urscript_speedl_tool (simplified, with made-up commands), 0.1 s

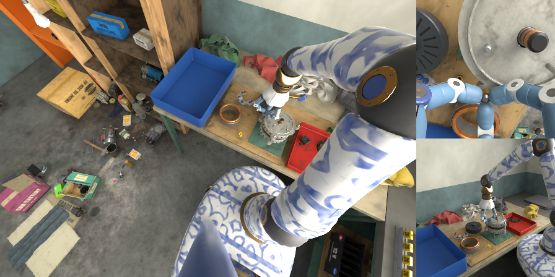R 245 571 375, 0 100 0, -66 0 -75, 10, tips 0 -13 133, 10 7 133, -11 7 133. Base. Camera 710, 0 91 40, 100 0 0

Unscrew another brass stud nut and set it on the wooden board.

speedl(in_tool([0.000, 0.000, 0.000, 0.00, 0.00, 0.00]), a=5)
rq_move(229)
set_thumb([0.000, -0.011, -0.001])
set_index([0.012, 0.003, 0.000])
set_middle([-0.015, 0.011, 0.001])
set_base([0.000, 0.000, 0.00])
